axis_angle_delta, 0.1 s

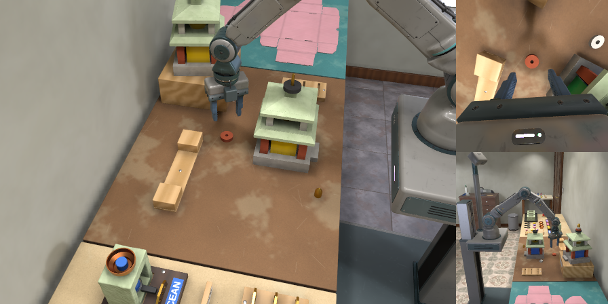R 624 -8 98, 0 0 -100, -84 -54 0, 60. Base. Camera 383 860 873, 18 -67 -72, -96 -26 0

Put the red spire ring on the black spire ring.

position: 0.0 0.0 -3.9; rotation: 0.42 -0.90 0.10 0.2
base: 0.0 0.0 0.0
